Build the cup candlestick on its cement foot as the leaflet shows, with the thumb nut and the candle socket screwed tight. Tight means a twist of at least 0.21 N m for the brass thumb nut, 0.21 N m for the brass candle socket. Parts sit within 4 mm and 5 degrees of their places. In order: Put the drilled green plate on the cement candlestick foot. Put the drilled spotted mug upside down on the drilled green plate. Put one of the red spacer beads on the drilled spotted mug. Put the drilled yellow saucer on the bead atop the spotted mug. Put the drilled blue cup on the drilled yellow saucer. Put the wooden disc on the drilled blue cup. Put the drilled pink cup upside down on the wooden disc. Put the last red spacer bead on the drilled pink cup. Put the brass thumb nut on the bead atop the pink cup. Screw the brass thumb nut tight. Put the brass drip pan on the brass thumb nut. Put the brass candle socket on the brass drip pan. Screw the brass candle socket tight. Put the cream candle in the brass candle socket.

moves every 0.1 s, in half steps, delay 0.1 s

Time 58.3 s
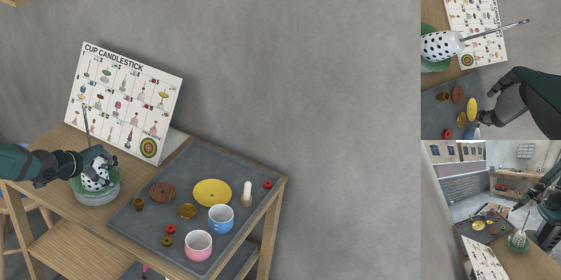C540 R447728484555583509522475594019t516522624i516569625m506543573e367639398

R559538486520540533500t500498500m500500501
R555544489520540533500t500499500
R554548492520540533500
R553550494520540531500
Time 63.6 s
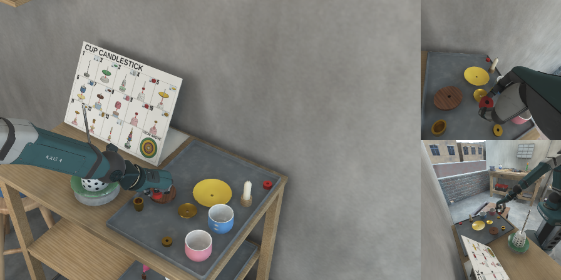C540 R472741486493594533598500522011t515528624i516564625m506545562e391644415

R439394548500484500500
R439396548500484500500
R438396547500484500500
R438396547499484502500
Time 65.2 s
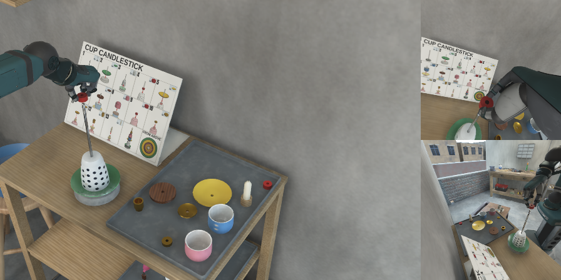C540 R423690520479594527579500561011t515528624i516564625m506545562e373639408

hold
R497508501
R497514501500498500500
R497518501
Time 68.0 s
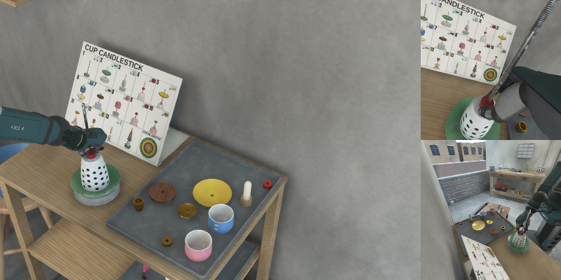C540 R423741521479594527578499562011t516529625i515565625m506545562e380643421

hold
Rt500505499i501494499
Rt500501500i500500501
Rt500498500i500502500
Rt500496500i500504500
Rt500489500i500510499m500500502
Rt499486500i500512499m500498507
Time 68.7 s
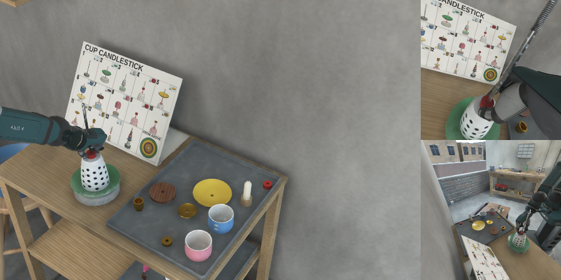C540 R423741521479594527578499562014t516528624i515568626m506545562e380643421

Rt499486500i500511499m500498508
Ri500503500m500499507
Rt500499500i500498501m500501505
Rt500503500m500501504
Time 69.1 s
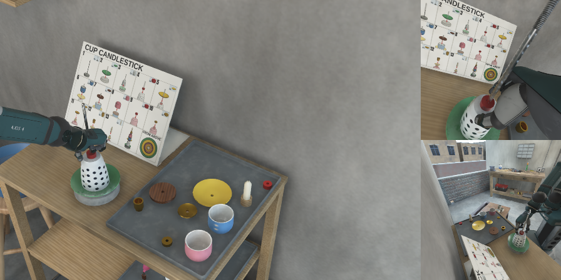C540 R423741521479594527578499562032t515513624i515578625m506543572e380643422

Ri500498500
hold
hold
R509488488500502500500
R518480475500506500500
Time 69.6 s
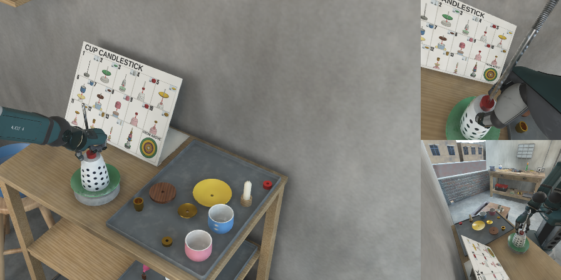C540 R423741521479594527578499562028t515517624i515576625m506544574e380643422

R522480470500508500500
R520484475500506500500
R514492486
hold
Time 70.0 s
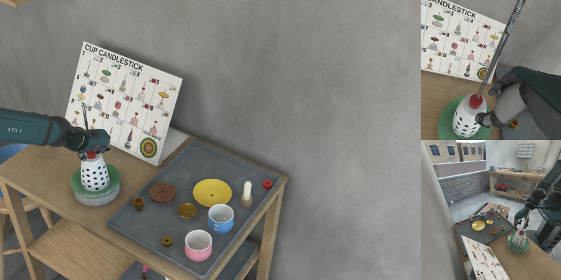C540 R427737515481594528581499559028t515517624i515576625m506544574e378642417

hold
hold
Rt500499500i500503500m500500501
Rt499487501i500517498m499504513
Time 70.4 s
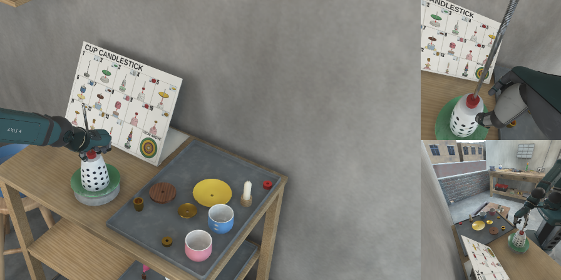C540 R427737515481594528581499559028t515517624i515576625m506544574e378642417

Rt500467496i502533493m498524533
Rt500455486i505541487m498564537
Rt500464484i506535485m499578520
Rt499477485i504522488m500558502
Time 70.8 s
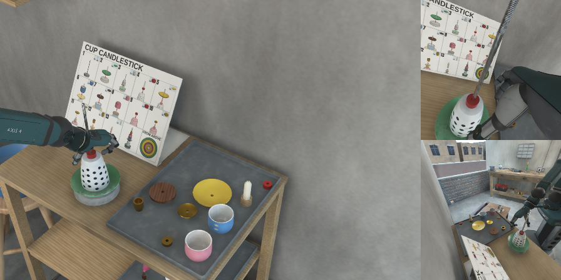C540 R427737515481594528581499559096t515473615i519620614m504600617e378642417

Rt500491492i502510493
Rt500496496m500511495
hold
R511502498499500497500t500507507i500488510m500492508
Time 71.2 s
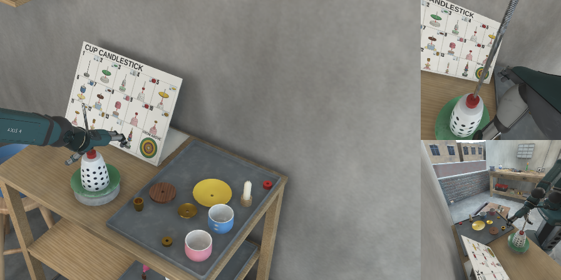C540 R427737515481594528581499559096t515464607i521629607m504628610e378642417

R533504497496498494500t500511509
R561510497492494488500t500508507i500498502m500499501
R588516494488490481500t500504502i500499499m500500499
R609522494488488476500t500499499i500497502m500497502
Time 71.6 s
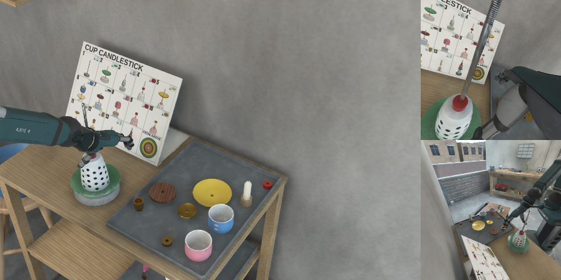C540 R436739515486596523579497561096t515473615i521622614m504623615e381643419

R622526494484486475500t500499499
R628530494482484474500t500501500
R628534494480482473500t500503502
R627538496480480473500t500502501i500498501m500498501
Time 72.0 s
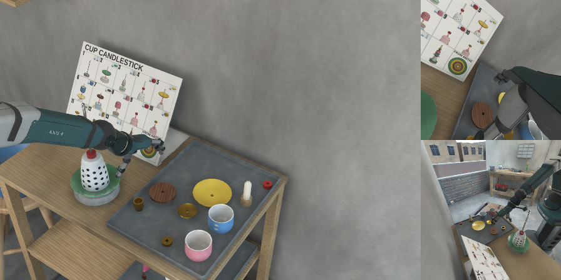C540 R462745514502599511571491570096t515474615i521617617m504618618e392648428

R627542498480478473500t500501501i500500499m500499500
R624546499478478473500i500501500
R623548501477476475500m500501500
R616548503479476475500m500501500
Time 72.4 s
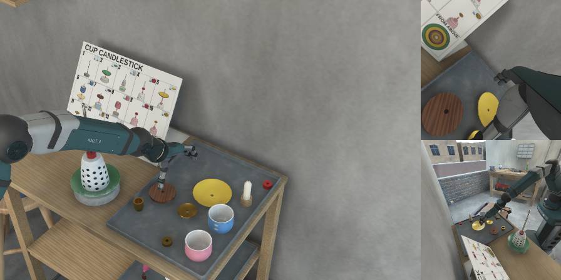C540 R489754514520598497556492582096t515476616i521618617m504617618e407659436

R604544502481478478500i500499500
R583534501485482482500
R559524501490488488500
R536514501495492492500
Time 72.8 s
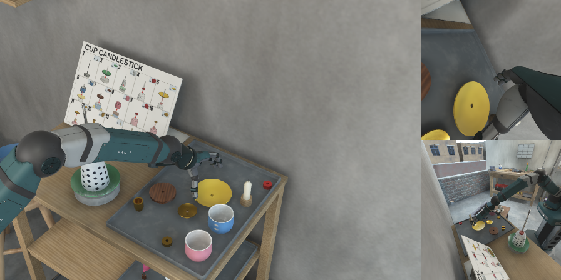C540 R509762515534593488543496590096t515476616i521617617m504618619e420674442

R515506499498496495500
hold
hold
hold
hold
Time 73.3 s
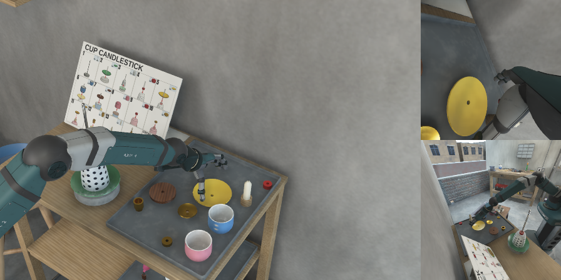C540 R512763515537592487541497591096t515476616i521617617m504618619e423677443

R500516500
R500534500
R500544500
R500544500
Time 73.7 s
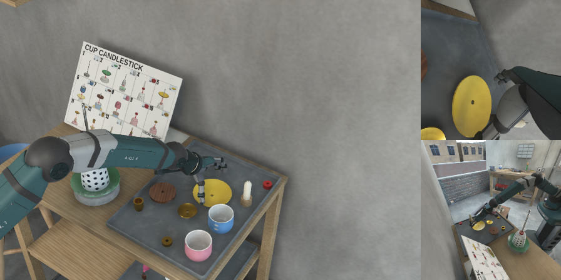C540 R512768515537592487541497591096t515476616i521617617m504618619e423679444

R500538500
R500532500
R500518500
hold
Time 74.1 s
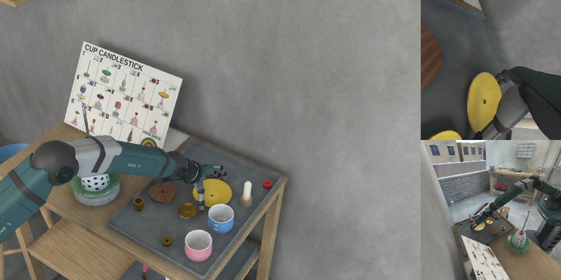C540 R512775515537592487541497591096t515476616i521617617m504618619e425683445

hold
Rt500503502i500495503m500494503
Rt500505503
Rm500495503
Rt500504502i500501500m500496503
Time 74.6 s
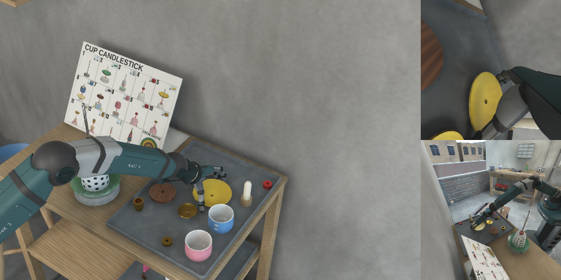C540 R512776515537592487541497591096t515478618i521614619m504614621e425683445

Rt501500500m500496503
R500500500t501497498m500495503
Rt500504501i500495502m500498500
Rt500512504i500490504m500496500
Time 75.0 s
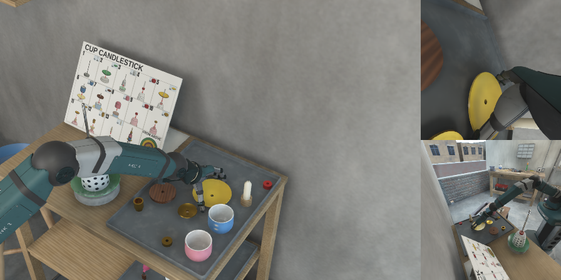C540 R512776515537592487541497591096t515479618i521615619m504610624e425683445

Rt500518505i500487504m500494499
Rm500493500
Rt501517504i499488504m500491502
Ri499487504
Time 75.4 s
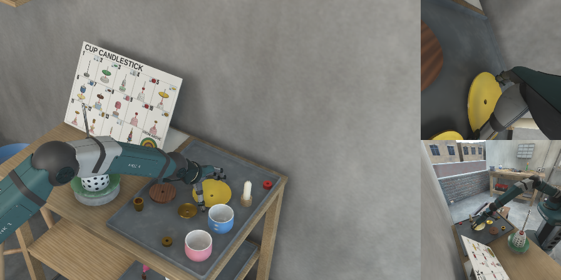C540 R512776515537592487541497591096t515484620i522611621m504609623e425683445

hold
R500498500t501514504
R500480500
R499458502
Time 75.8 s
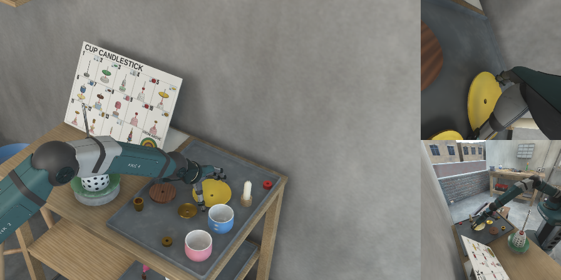C540 R512775515537592487541497591096t516484620i521611621m503609624e425683445

R493432502
R485420501t498515503m501491501
R467416503502498501500
R447420504502496501500
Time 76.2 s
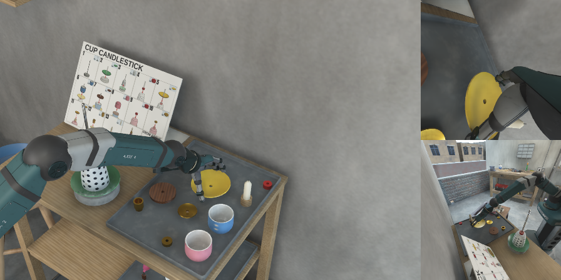C540 R510761515537592488540496591096t517484621i521611621m503609624e420673442

R428418505504496501500
R416416507503494503500
R411414510503494503500t497513503m502490502
R408414511503492503500
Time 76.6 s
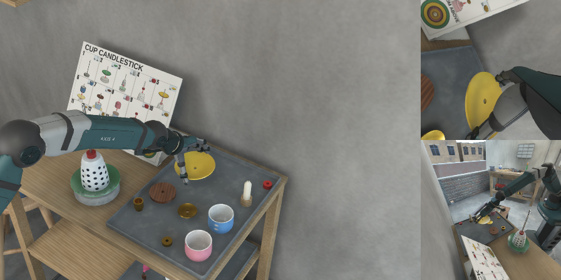C540 R497746516537592491537494593096t517485621i522612621m503609624e411662438

R407414508503492503500
R407416508503492503500
R408416511503492503500
R408414511505492504500
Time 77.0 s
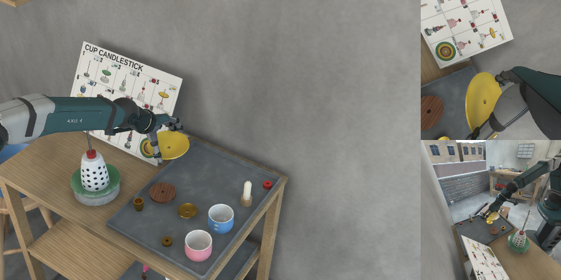C540 R478728518536593495532492594096t515483621i522611621m504609624e397651430

R408414511503492503500t499513502i498486504
R407414510503490503500
R407414510503490503500
R407414510503488503500
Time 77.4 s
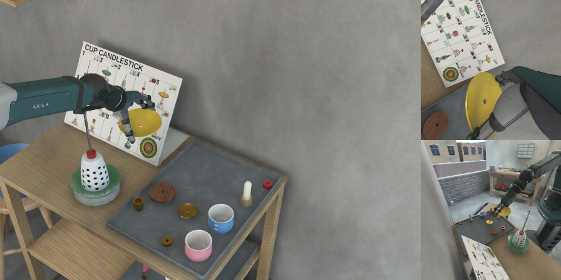C540 R456708520535594501525490596096t515485621i522611621m504609624e382643419

R402420510501486503500
R400430510499484504500
R403452509493480502500
R411476505487476500500
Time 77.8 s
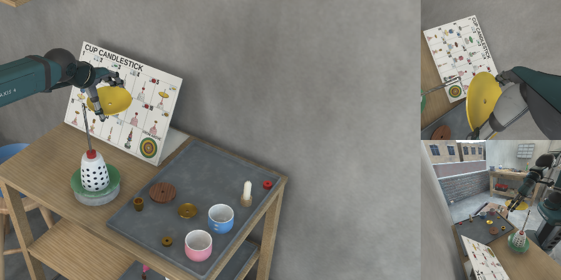C540 R436692521533594505515490598096t516485621i521611621m504609624e375640411

R430496504488478498500
R450504503490484498500t499510503i498485505m501489502
R471504502494490500500
R489502502
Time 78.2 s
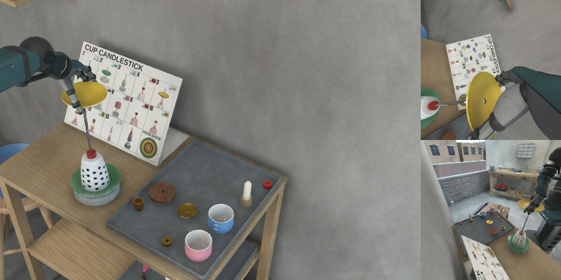C540 R424691521534594503501497600096t516484620i521611621m504609624e373640410

hold
Ri499488503m501492501
hold
hold
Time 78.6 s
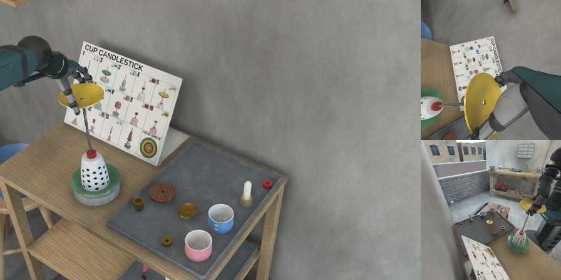C540 R423691521534594502500498600096t516482620i521610622m504608625e373640410

R499500502
hold
hold
R500498500
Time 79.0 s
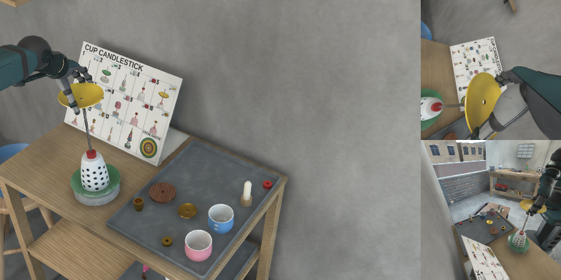C540 R423691521534594502500498600096t516482620i521610621m504608625e373640410

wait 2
R501504498498500499500
R503510499
R503516499497500501500
R500518500
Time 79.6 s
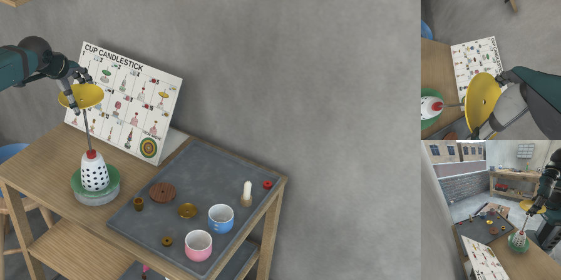C540 R423692521534594501499499600096t516482620i521610621m504608625e373640411

R500518500
R500516500
hold
R501502498
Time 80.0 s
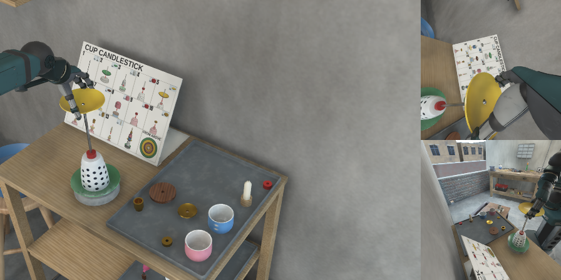C540 R423696521534594500500500600096t516482620i521610621m504608625e373640411

Rt499512502i498487504m501490501
hold
R498502499
R498514499
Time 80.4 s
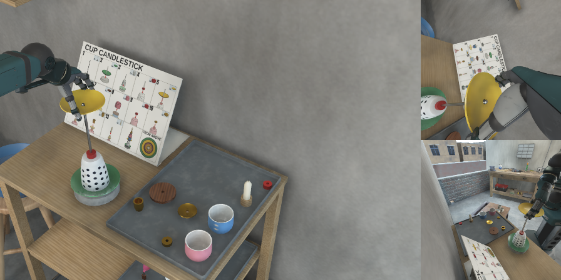C540 R423697521534594500500500600096t516484621i521611621m504609624e373640411

R500526500
R500532500
R500528500
R498518499
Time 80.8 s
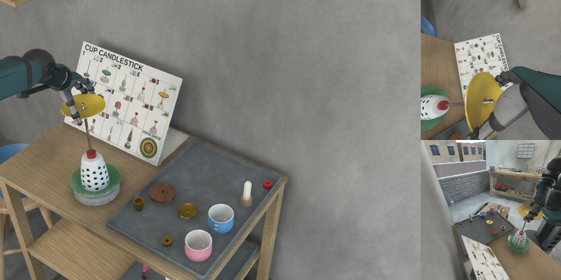C540 R423701521534594500500500600096t516484621i521611621m504609624e374640412

R500506500
hold
hold
R498508499500494494500
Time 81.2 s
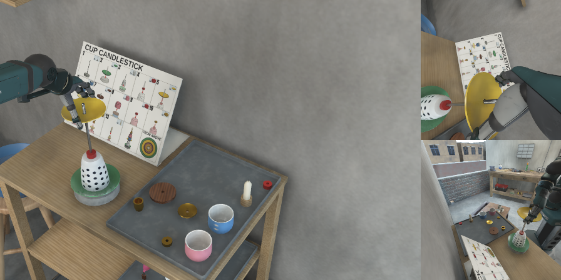C540 R423704521534594500500500600096t516484621i521611621m504609624e374640412

R496518499500486487500
R496528499500482483500
R496540499501480481500t497510502i499485505m501489502
R496558499501486485500
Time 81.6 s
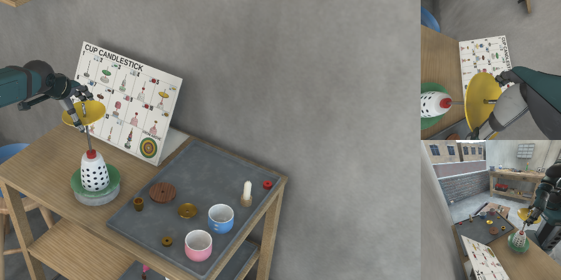C540 R423707521541591504491500600096t516484621i521611621m504609624e373640411

R498572499
R500580500
R500580500500500500500
R498574499
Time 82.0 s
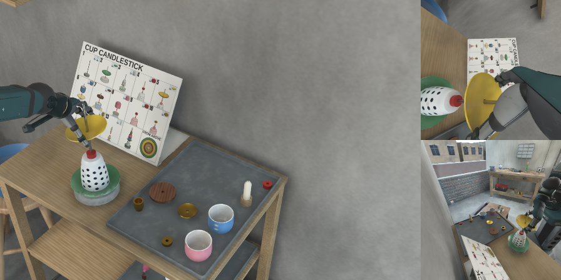C540 R423722521546588507485500599096t516484620i521611621m504608625e374641414

R499566497
R498548499
R500530500
R498514499
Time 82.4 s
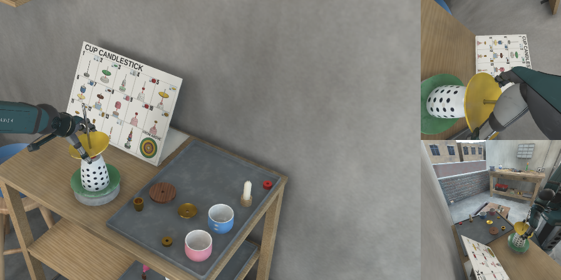C540 R423736521546588507485500599096t516484620i521611621m504608625e377642420

hold
hold
R500500500
R500502500t499508502i499488503m501492501
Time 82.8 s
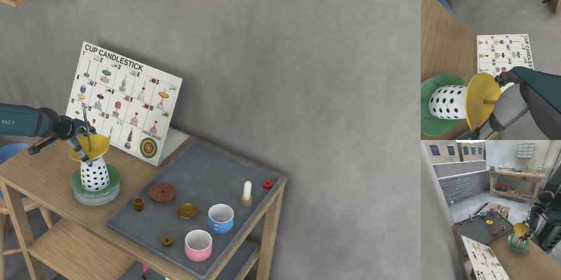C540 R423737521546588507485500599096t515484620i521611621m504608625e377642420

Rt500503501i500496502m500497501
Rt500499499i500501499m500501499
Rt500497498i500503498m500503498
Rt500495497i500504497m500504497
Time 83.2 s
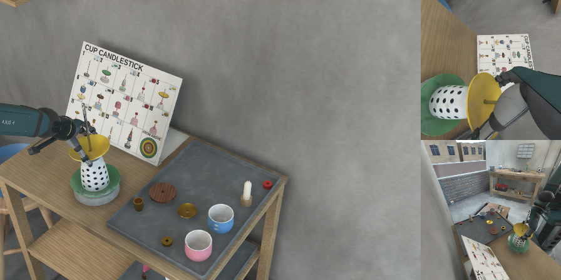C540 R423738521546588507485500599096t515482620i521613621m503610624e377642421

Rt501490494i500509494m501509493
Rt500492496i500506496m501510493
Rt498497498m501507496
Rt500501500m500502499
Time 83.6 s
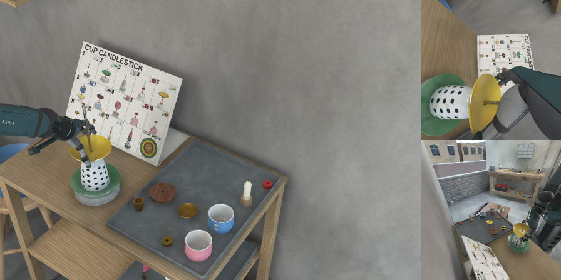C540 R423738521546588507485500599096t515473615i521620616m504618618e377642421

hold
hold
R497478497
R489460489500498500500
R479458464
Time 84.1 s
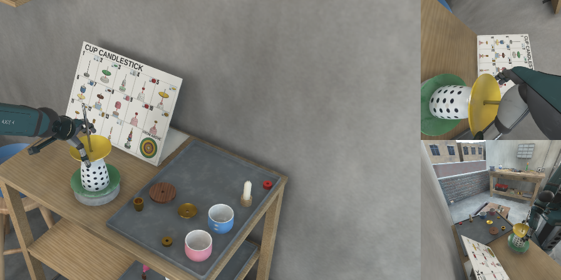C540 R422736521546588507485500599096t515474615i521620615m504620617e377642420

R472468438500500500500
R472474415501504503500
R480478405502512505500t500502502i500493505m500494504
R514492418504526512500t500512507i500487508m500488507
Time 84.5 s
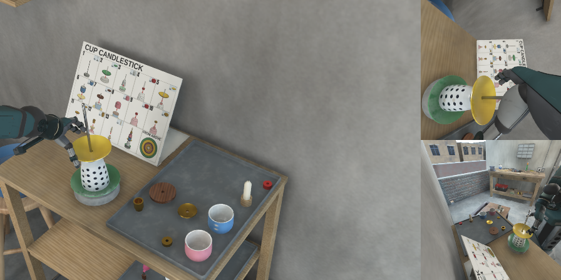C540 R417728506546589508486499599096t515474615i521620615m504620617e368639400

R550506435506540519500i500486508m500488507
R570516449509548522500t500509505i500486506m500488505
R577518454511550521500t500504502i500494502m500490502
R579518455511550521500t500506502i500497501m500496501
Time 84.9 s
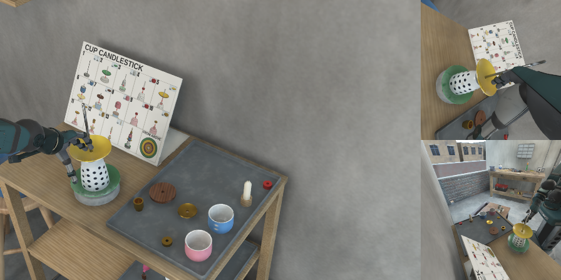C540 R424729495536593502511493599096t515485622i521606624m504607624e367639397

R581518455511550521500i500498500m500497500
R583518454514550520500
R585518455515550518500m500498500
R589520456515550516500t500503501
